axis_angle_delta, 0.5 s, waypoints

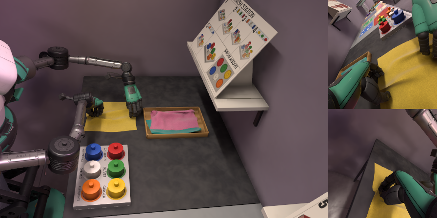R 387 293 794, 0 3 -100, 24 97 3, 0, tips 15 49 120, 20 56 125, 4 53 124, -13 51 122, -28 54 110. L 574 324 795, 2 0 -100, -26 96 -1, 50, tips 15 -16 124, 21 -81 126, 4 -82 125, -13 -82 122, -27 -83 110. Base. Camera 543 -732 1694, 15 76 -64, 99 -11 10

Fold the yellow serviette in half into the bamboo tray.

right position: 0.0 -0.1 -0.4; rotation: -0.91 0.36 0.19 0.4; thumb: 0.2 0.9 -0.4; index: 0.0 -1.0 -0.4; middle: 0.0 -0.2 -0.1; ring: 0.0 0.1 0.0; little: 0.0 0.0 0.0
left position: -0.2 0.4 -0.6; rotation: -0.71 0.64 -0.29 0.4; gripper: 2.7; thumb: 0.0 -1.1 -0.1; index: 0.0 0.9 -0.1; middle: 0.0 0.9 -0.1; ring: 0.0 0.9 0.0; little: -0.1 0.8 -0.1
base: 0.0 0.0 0.0
